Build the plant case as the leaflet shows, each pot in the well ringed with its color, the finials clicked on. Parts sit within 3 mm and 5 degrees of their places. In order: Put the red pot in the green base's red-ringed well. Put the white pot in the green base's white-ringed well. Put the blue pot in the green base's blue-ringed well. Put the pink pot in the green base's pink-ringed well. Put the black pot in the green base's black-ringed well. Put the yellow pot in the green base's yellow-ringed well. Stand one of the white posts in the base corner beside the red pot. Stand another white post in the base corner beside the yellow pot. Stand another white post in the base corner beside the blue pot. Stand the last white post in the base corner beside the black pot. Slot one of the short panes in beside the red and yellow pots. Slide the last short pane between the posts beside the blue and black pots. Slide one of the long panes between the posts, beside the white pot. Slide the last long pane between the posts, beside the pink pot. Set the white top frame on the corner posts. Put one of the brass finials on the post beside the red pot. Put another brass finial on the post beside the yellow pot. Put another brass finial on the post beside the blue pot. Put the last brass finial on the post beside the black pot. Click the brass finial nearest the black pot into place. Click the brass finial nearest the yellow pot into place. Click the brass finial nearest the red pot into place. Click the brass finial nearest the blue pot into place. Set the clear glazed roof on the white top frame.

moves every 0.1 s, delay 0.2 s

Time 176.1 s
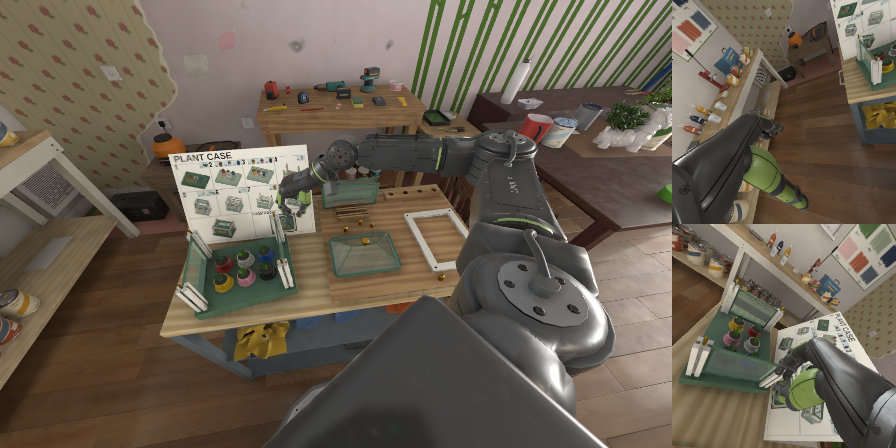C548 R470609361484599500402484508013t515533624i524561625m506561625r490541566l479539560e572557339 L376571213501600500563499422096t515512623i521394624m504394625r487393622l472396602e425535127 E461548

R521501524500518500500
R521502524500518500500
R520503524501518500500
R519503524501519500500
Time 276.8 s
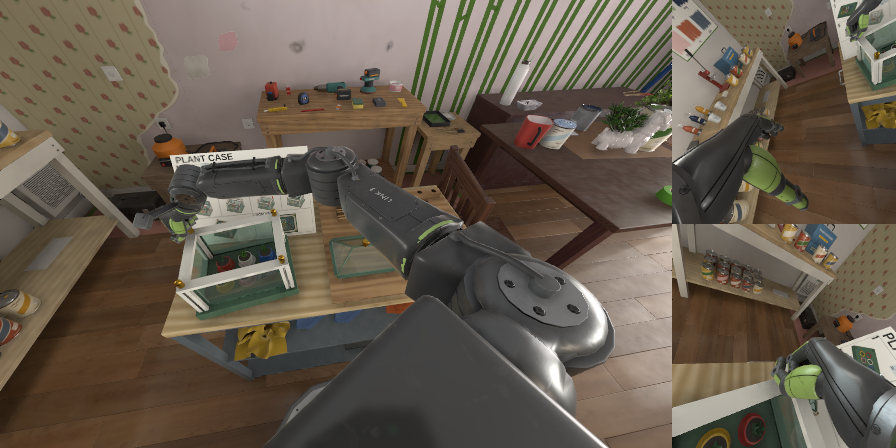C548 R398618344497600491409501542000t535565602i521542564m506540565r490537559l478537555e499562335 L377573213501600500563499422096t515512623i521394624m504394625r487393622l472396602e426535127 E461548

R545490511e542494519
R549494514e546493517 Le499500500
R550499515e547498514
R550502514e546500511
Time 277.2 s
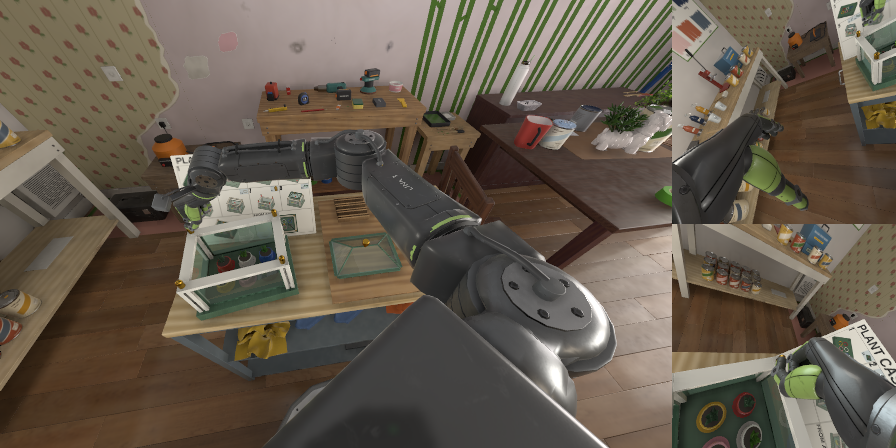C548 R412611348496600491409500542000t535565602i521542564m506540564r490538559l478537555e510558342 L377573213501600500563499422096t515512623i521394624m504394625r487393622l472396602e426535127 E461548

R548497514 Le499502500
R549500513500500500500
R546497513
R542501512
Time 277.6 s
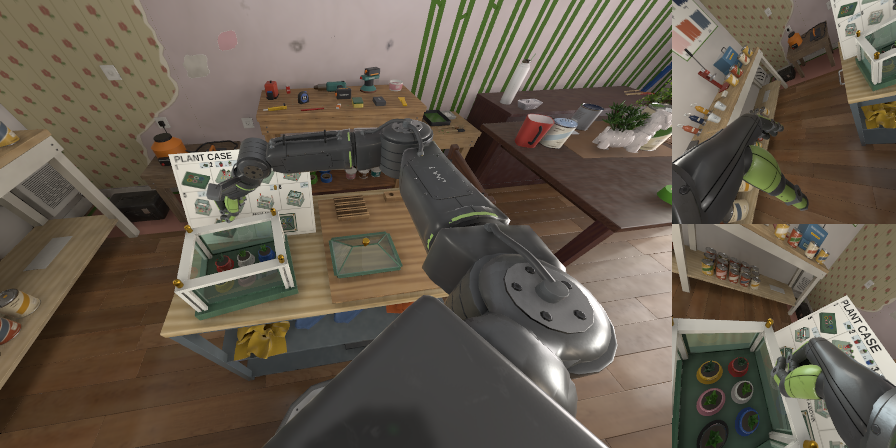C548 R433610354496600491409501542000t535565602i521542564m506540564r490538559l478537555e531555347 L376572213501600500563499422096t515512623i521394624m504394625r487393622l472396602e425536127 E461548

R533500510
R526501507
R518507505
R511514502
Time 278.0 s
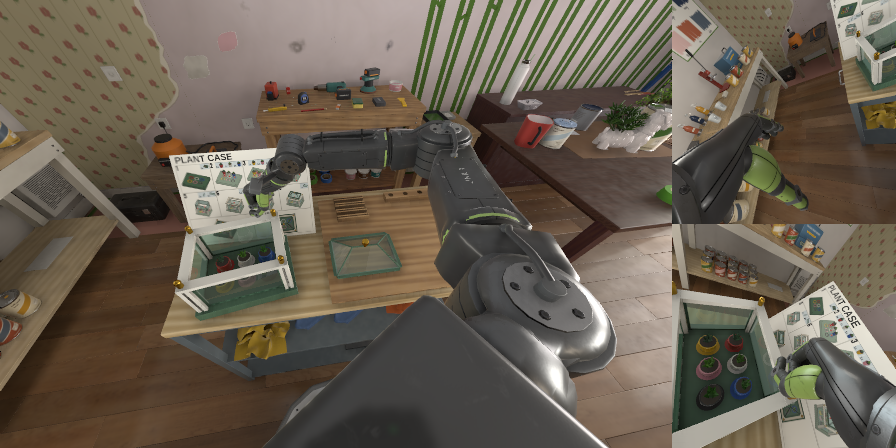C548 R449611359496600491409500542000t535565602i521542564m506540564r490538559l478537555e548556346 L376573213501600500563499422096t515512623i521394624m504394625r487393622l472396602e425535127 E461548

R506520501
R503523500
R501523500
R501521500
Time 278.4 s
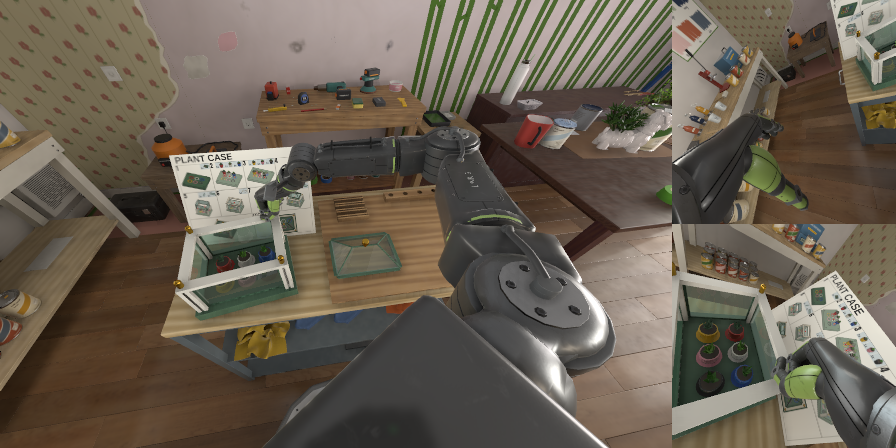C548 R453618360496600491409500542000t535565602i521542564m506540564r490538559l478537555e553558346 L376573213501600500563499422096t515512623i521394624m504394625r487393622l472396602e425535127 E461548

R504522499m499500501
Rr500500501
R506520500
hold
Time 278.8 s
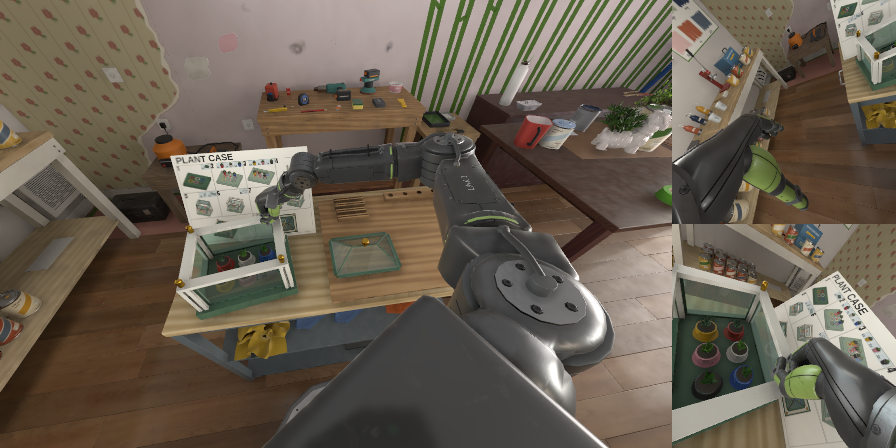C548 R452621362494600494409497542000t535565602i521542564m505540562r490538558l478537555e552561347 L376573213501600500563500422096t515512623i521394624m504394625r487393622l472396602e425535128 E461548

Rm500501503r500500502
hold
hold
Rm501500504r499500502
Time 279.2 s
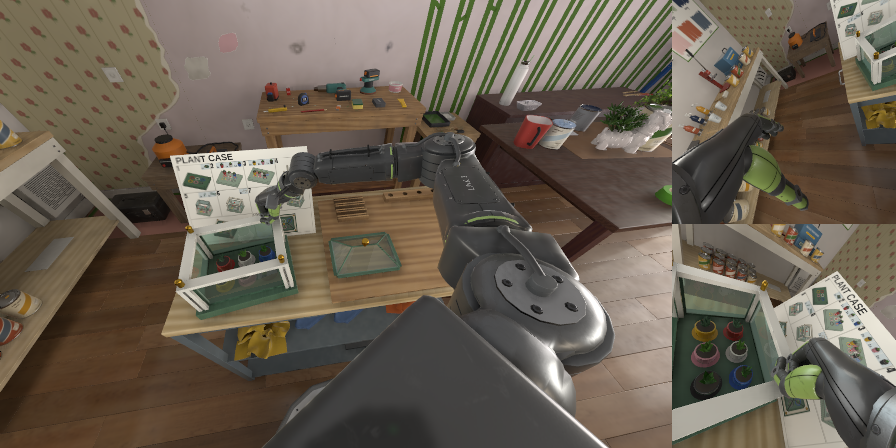C548 R452621362494600495409497542000t535565602i521542564m505540562r490538558l478537555e552561347 L376573213501600500563500422096t515512623i521394624m504394625r487393622l472396602e425535128 E461548

R506515500
R506504500
R505490500e503491500
R502473500e501484501
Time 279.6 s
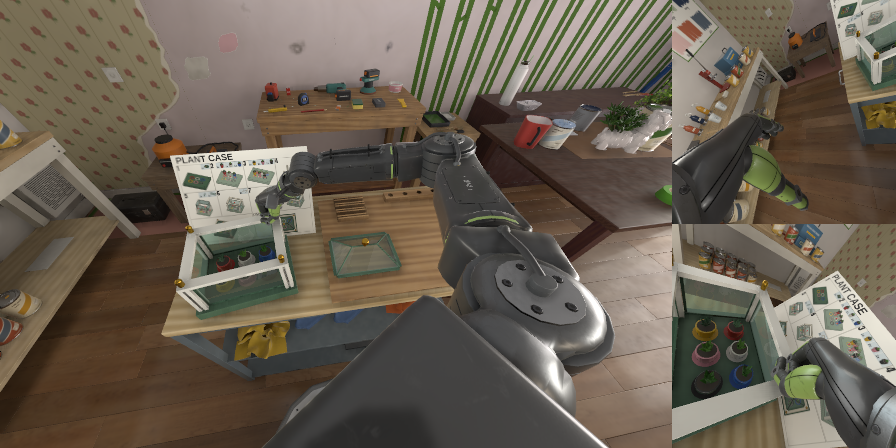C548 R452620362495600494409498542000t535565602i521542564m506540564r490538559l478537555e552561347 L376573213501600500563500422096t515512623i521394624m504394625r487393622l472396602e425535128 E461548

R500463500r500500499
R501465498m500500498
R501473498
R501488499
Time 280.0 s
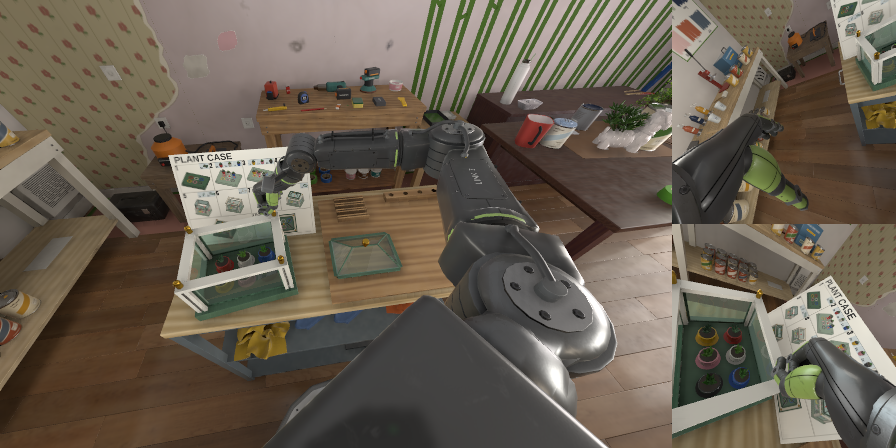C548 R453609360496600491409500542000t535565602i521542564m506540566r490538560l478537555e553555345 L376572213501600500563499422096t515512623i521394624m504394625r487393622l472396602e425535126 E461548

hold
R501499501
hold
Rt499499501i500498503
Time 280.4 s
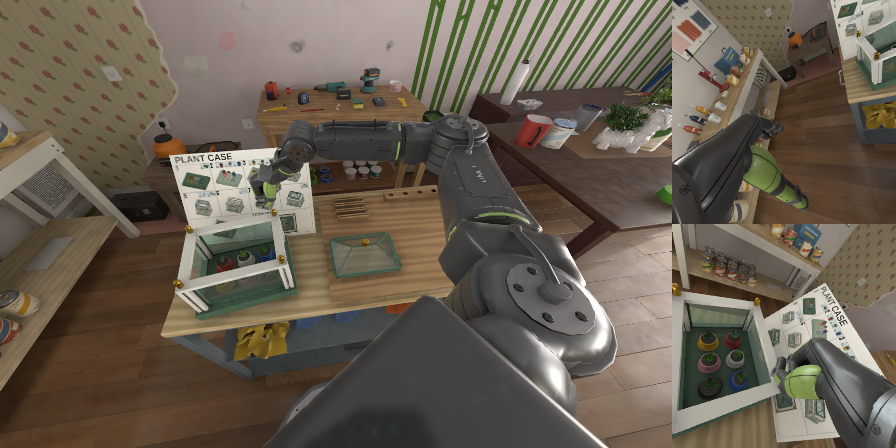C548 R453605360496600491409500542000t535565602i521542564m506540564r490538559l478537555e553553346 L376572213501600500563499422096t515512623i521394624m504394625r487393622l472396602e425535127 E461548

Rt499489511i499493522m499498510
Rt494464522i501510550m499507536r500501501l501500501
Rt491440522i504547559m500536556r500501503
Rt483438511i505565541m501559549r500502506l501501504
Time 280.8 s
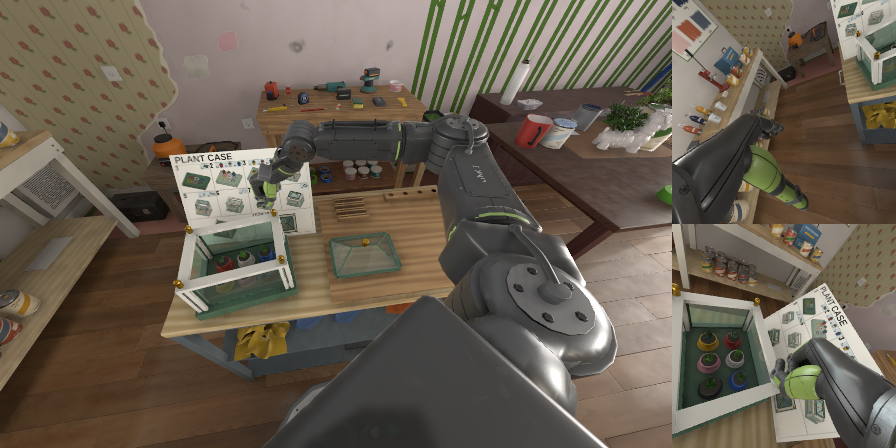C548 R453604360496600491409500542000t535559608i520536575m505539569r490538559l478537555e553553346 L376573213501600500563499422096t515512623i521394624m504394625r487393622l472396602e425535127 E461548

Rt486454500i502554512m501556526
Rt489477496m500537505
Ri499511497m500517499
Rm500507500r500501501l500501501
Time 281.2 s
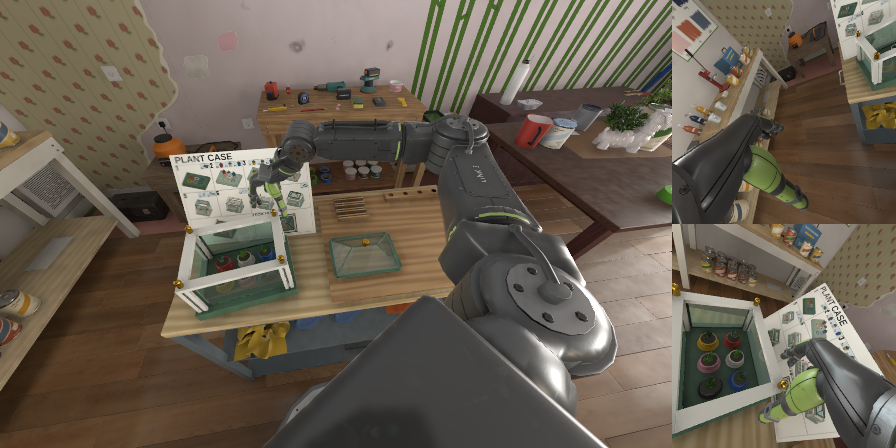C548 R453605360496600491409500542089t519493625i524599626m506595626r490539565l479538558e553553346 L376573213501600500563499422096t515512623i521394624m504394625r487393622l472396602e425535127 E461548

hold
hold
R515498499501500500500
R530498498501499500500t499505501i500495501m500494500
R543499497502499500500t499511501i500488501m500488499
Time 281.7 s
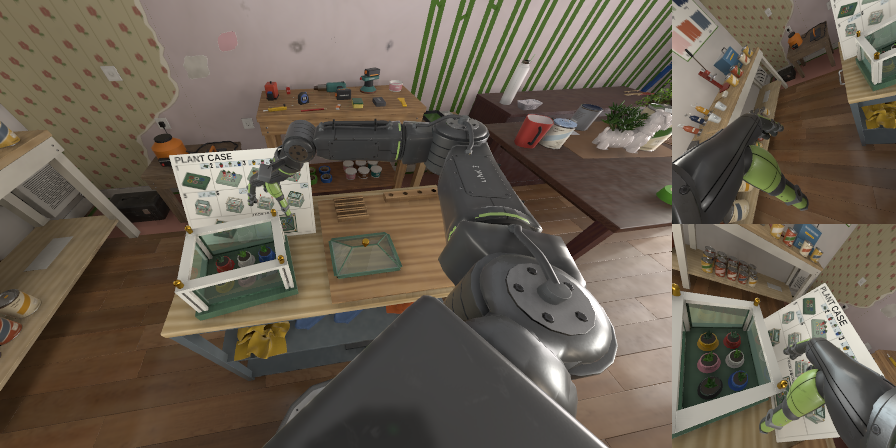C548 R453605360496600491409500542096t516488623i523606624m506606626r490540566l478539559e553553346 L376573213501600500563499422096t515512623i521394624m504394625r487393622l472396602e425535127 E461548

R550501496502499499500t500515501i500486501m500489500
R552504496502499499500t500513500i501488500m500488500
R551508496501498499500t500511500i501488500m500488500
R550512497501498499500t500513500i500488500m500488500
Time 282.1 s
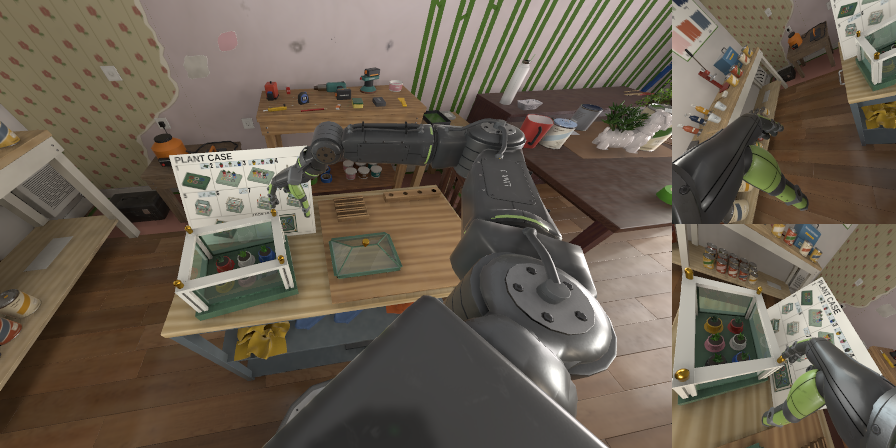C548 R470605360497600494409500541082t515498625i523595625m506596625r490541566l478539560e569553341 L376572213501600500563499422096t515512623i521394624m504394625r487393622l472396602e425535127 E461548

R549515497502499499500t500514500i500488500m500488500
R548518497502499499500t500511500i500489500m500488500
R547521497501499498500t500505500i500497500m500497500
R544523497501499498500t500501500i500496500m500496500
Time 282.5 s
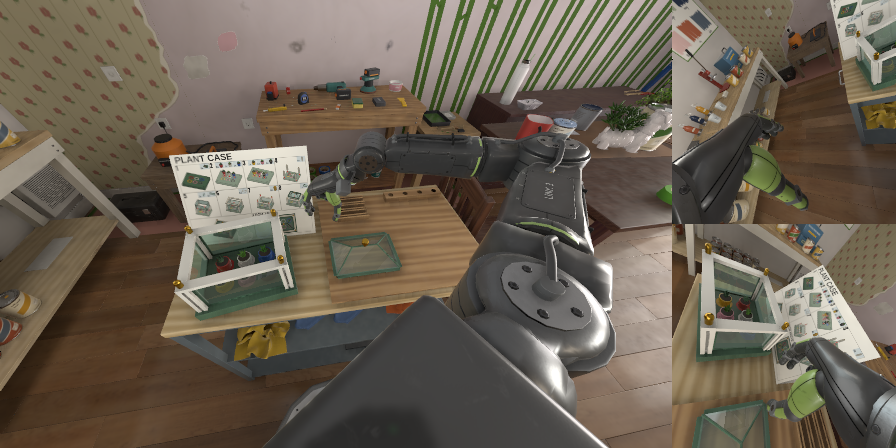C548 R492610359498600497408499539052t515514625i524580625m506582625r490541566l478539560e588554330 L376572213501600500563499422096t515512623i521394624m504394625r487393622l472396602e425535127 E461548

R540523497501499499500t500503499i500497499m500497499l501500500
R534521498501499499500t501514497i499491498m500491498r500500498l501500498
R528518499t500505499i500497499m500498499r500499500l501500500
R519513499501499500500t501513498i499494500m500494499r500500498l500500498
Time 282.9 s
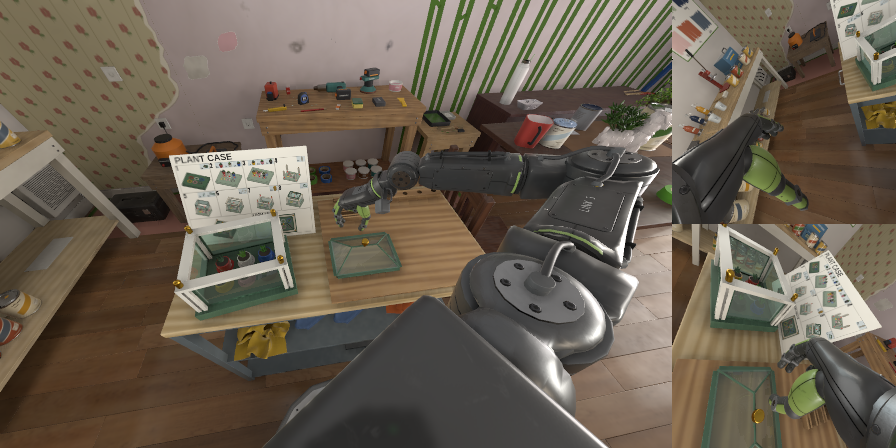C548 R511620357500600499407500537040t515519624i524574625m506575625r490541566l478539560e600553318 L376572213501600500563499422096t515512623i521394624m504394625r487393622l472396602e424535127 E461548

R512508500t499493501i500504501m500503501r500500501l500500501
R506504500
Rt499490502
hold
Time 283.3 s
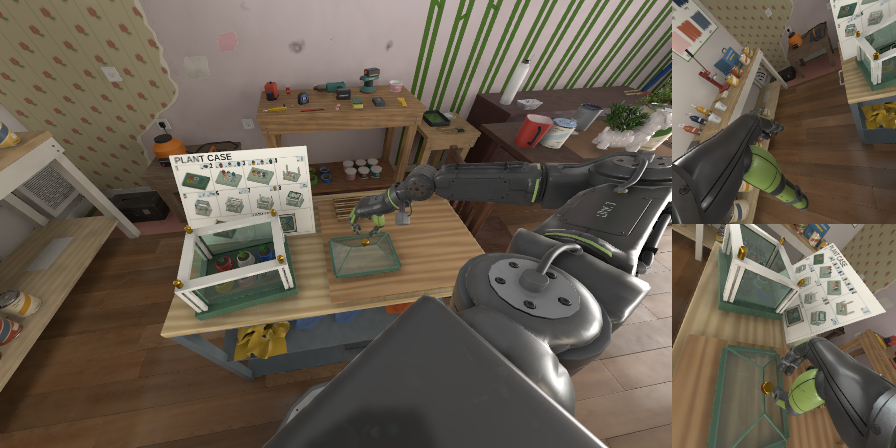C548 R521626357500600501407500536024t516530623i523568625m506570624r490540565l479539558e604552312 L376572213501600500563499422096t515512623i521394624m504394625r487393622l472396602e424535127 E461548

hold
hold
R499500500
R498500500
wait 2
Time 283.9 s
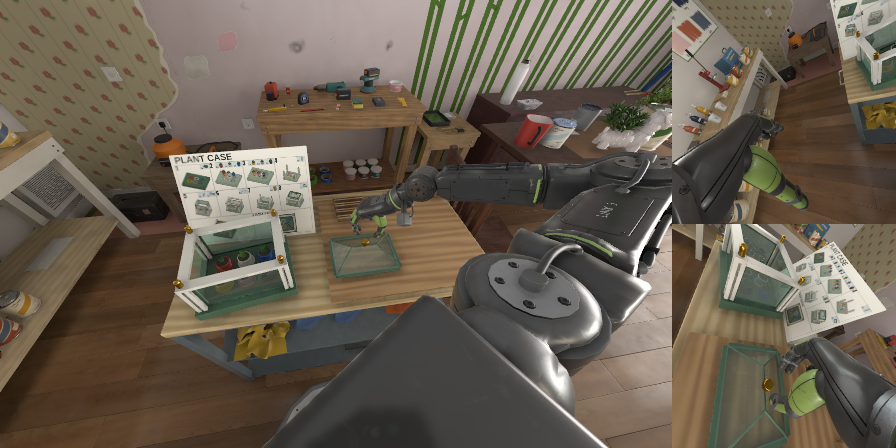C548 R521626357500600500407500536038t515520625i523573625m506573625r490540566l479539559e604552312 L376572213501600500563499422096t515512623i521394624m504394625r487393622l472396602e424535127 E461548

hold
R500511500500500499500
R500522499
R500523499
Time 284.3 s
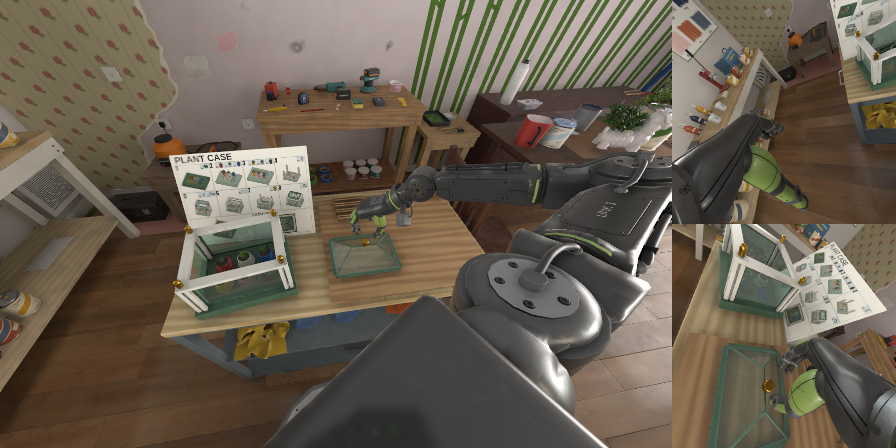C548 R521627357500600501407500536038t515520625i523573625m506573625r490540566l479539559e604552313 L376572213501600500563499422096t515512623i521394624m504394625r487393622l472396602e424535127 E461548

R500518500
R500510500
R500503500
hold
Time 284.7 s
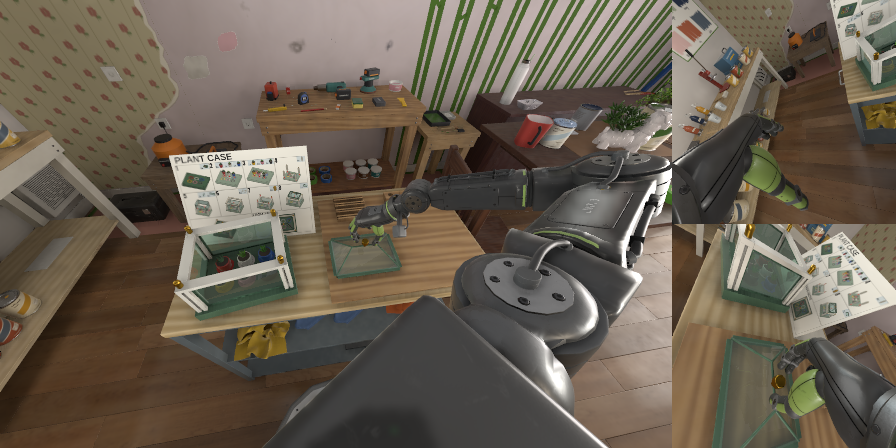C548 R521636357501600500407501536038t515520625i523573625m506573625r490540566l479539559e602553315 L376572213501600500563499422096t515512623i521394624m504394625r487393622l472396602e424535127 E461548

Rt500508500i500495501m500495501
Rt500514500i500489501m500489501
Rt500514500i500488500m500488500
Rt501503499i500497499m500498499
Rt501508497i500496498m500496498r500500499l500500499
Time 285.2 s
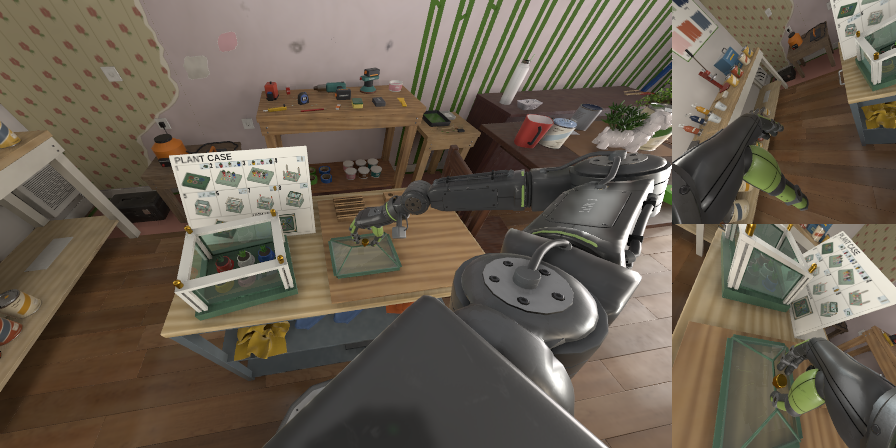C548 R521636357501600500407501536028t515526625i523569626m506569626r490540566l479539559e602553316 L376572213501600500563499422096t515512623i521394624m504394625r487393622l472396602e424535127 E461548

Rt502515495i499493498m500494497r500500497l501500497
Rt502520493i499490497m500490496
Rt502518494m500492497r500500497
Ri498490497m500492497r500500497l501501498
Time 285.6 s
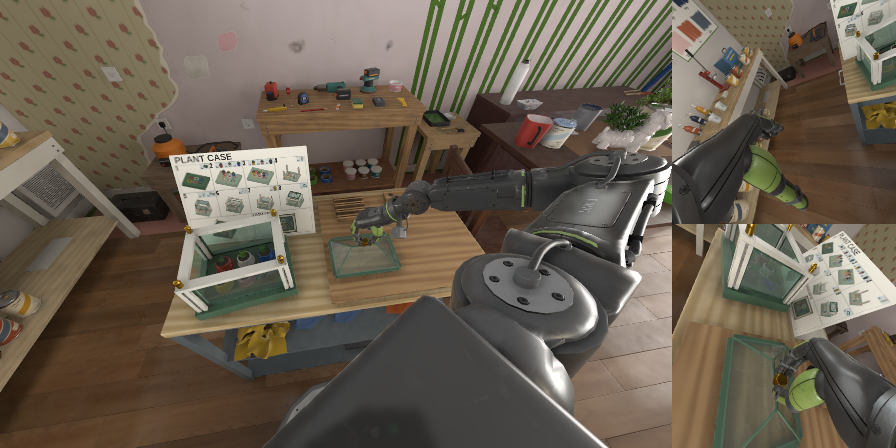C548 R521636357501600500407501536015t515533624i524563625m506563625r490540565l478539558e602553316 L376572213501600500563499422096t515512623i521394624m504394625r487393622l472396602e424535127 E461548

Rl501500498
Rr500500497l500500498
R499497500r500501497l500500498
R499484500
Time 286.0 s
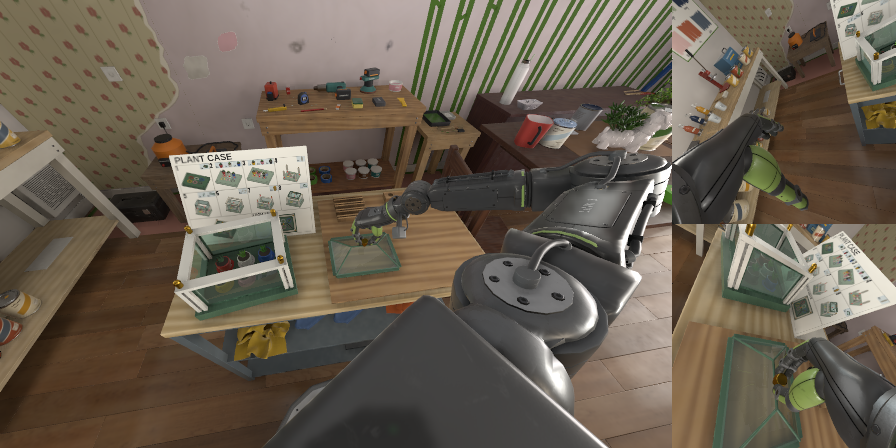C548 R521636357501600500407501536013t515534624i523562625m506562624r490540561l479540555e602553316 L376572213501600500563499422096t515512623i521394624m504394625r487393622l472396602e424535127 E461548

R499469500r500501497l500501498e508499490
R496456499e508499489
R492448498e507499492
R485447497499499500500r500501499l500501499e500500500
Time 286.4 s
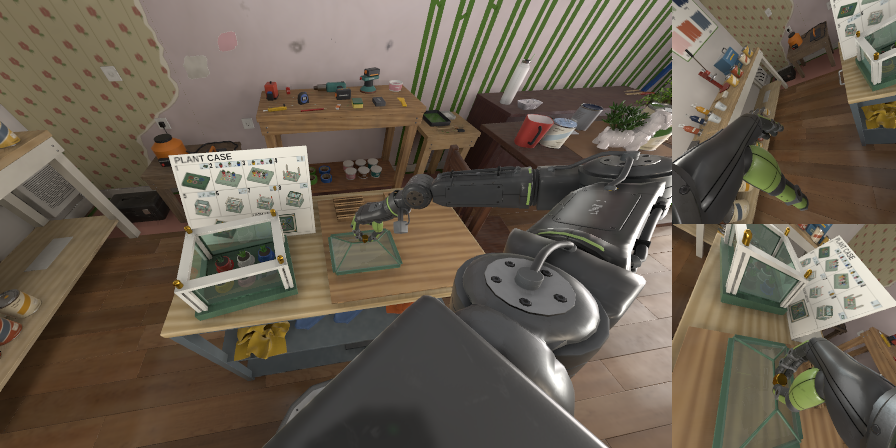C548 R521630357501600500407501536013t515534624i523562625m506562625r490541558l479540553e603552313 L376572213501600500563499422096t515512623i521394624m504394625r487393622l472396602e424535127 E461548

R478450496e494502509
R470455495500499500500
R464459494500498500500r499501499l500501499
R459466493
